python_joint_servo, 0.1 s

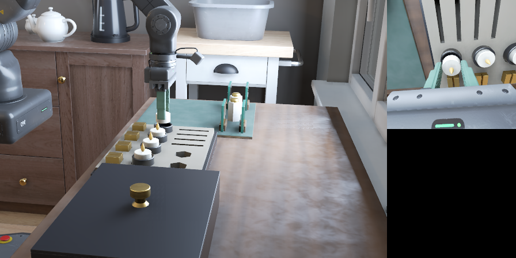R joints -2 45 91 0 44 2, 544 -51 91, 0 0 -100, 1 -100 0, 36. Torso joints 435. Base. Camera 800 -1253 464, -14 94 -32, 99 15 1
arm.servo_j([-0.032, 0.785, 1.594, -0.006, 0.764, 0.027])
arm.gripper.move(0.036)
torso.move(0.435)
base.move(0.000, 0.000, 0.000)

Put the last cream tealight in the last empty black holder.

arm.servo_j([-0.034, 0.789, 1.592, -0.006, 0.762, 0.029])
arm.gripper.move(0.034)
